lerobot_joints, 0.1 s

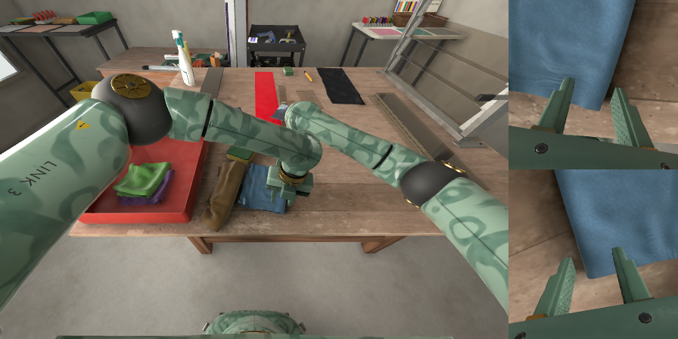R joints 77 22 -69 81 105 -113 -80, 565 -106 37, 1 7 -100, 17 98 7, 40. L joints 108 -10 -116 80 124 -81 99, 448 -82 38, 1 7 -100, -18 -98 -7, 40. Torso joints 246. Base. Head 0 50. Camera 183 0 495, 64 0 -77, 0 -100 0
{"right_j1.pos": 76.9, "right_j2.pos": 22.1, "right_j3.pos": -69.4, "right_j4.pos": 80.8, "right_j5.pos": 104.7, "right_j6.pos": -113.4, "right_j7.pos": -79.9, "right_grip.pos": 36, "left_j1.pos": 108.0, "left_j2.pos": -9.7, "left_j3.pos": -116.0, "left_j4.pos": 80.0, "left_j5.pos": 123.8, "left_j6.pos": -81.4, "left_j7.pos": 99.0, "left_grip.pos": 36, "t1.pos": 245.8, "forward.pos": 0.0, "left.pos": 0.0, "turn_left.pos": 0.0, "pan.pos": 0.1, "tilt.pos": 50.0}

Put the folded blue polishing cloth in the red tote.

{"right_j1.pos": 75.8, "right_j2.pos": 21.9, "right_j3.pos": -69.3, "right_j4.pos": 80.1, "right_j5.pos": 103.1, "right_j6.pos": -112.2, "right_j7.pos": -81.0, "right_grip.pos": 36, "left_j1.pos": 107.1, "left_j2.pos": -9.8, "left_j3.pos": -116.4, "left_j4.pos": 79.6, "left_j5.pos": 122.8, "left_j6.pos": -80.8, "left_j7.pos": 99.0, "left_grip.pos": 36, "t1.pos": 245.8, "forward.pos": 0.0, "left.pos": 0.0, "turn_left.pos": 0.0, "pan.pos": 0.2, "tilt.pos": 50.0}
